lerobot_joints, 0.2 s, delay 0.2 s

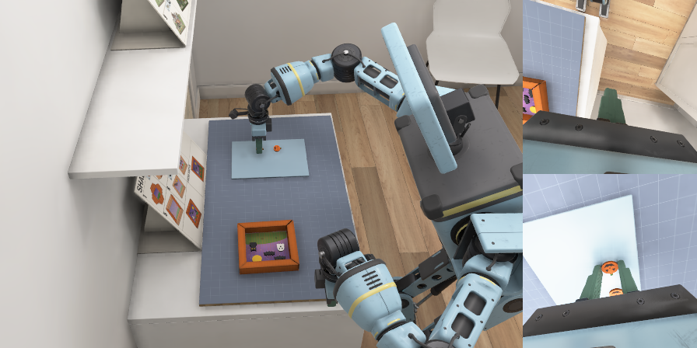R joints 131 54 -121 76 -77 74 17, 570 -444 33, 0 0 -100, 1 -100 0, 29. L joints 119 58 -81 124 97 -99 67, 412 255 134, 1 0 -100, 0 100 0, 0. Torso joints 407. Base. Camera 580 979 1279, -1 -72 -70, -100 3 -2
{"right_j1.pos": 131.3, "right_j2.pos": 53.9, "right_j3.pos": -121.1, "right_j4.pos": 75.7, "right_j5.pos": -76.5, "right_j6.pos": 73.7, "right_j7.pos": 17.2, "right_grip.pos": 26, "left_j1.pos": 119.3, "left_j2.pos": 58.4, "left_j3.pos": -81.1, "left_j4.pos": 124.1, "left_j5.pos": 97.2, "left_j6.pos": -98.5, "left_j7.pos": 66.6, "left_grip.pos": 0, "t1.pos": 407.2, "forward.pos": 0.0, "left.pos": 0.0, "turn_left.pos": 0.0}

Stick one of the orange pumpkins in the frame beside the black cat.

{"right_j1.pos": 134.2, "right_j2.pos": 53.8, "right_j3.pos": -120.1, "right_j4.pos": 77.2, "right_j5.pos": -76.3, "right_j6.pos": 77.1, "right_j7.pos": 21.3, "right_grip.pos": 23, "left_j1.pos": 119.2, "left_j2.pos": 58.4, "left_j3.pos": -81.1, "left_j4.pos": 124.1, "left_j5.pos": 97.2, "left_j6.pos": -98.5, "left_j7.pos": 66.5, "left_grip.pos": 0, "t1.pos": 407.3, "forward.pos": 0.0, "left.pos": -0.2, "turn_left.pos": 0.0}
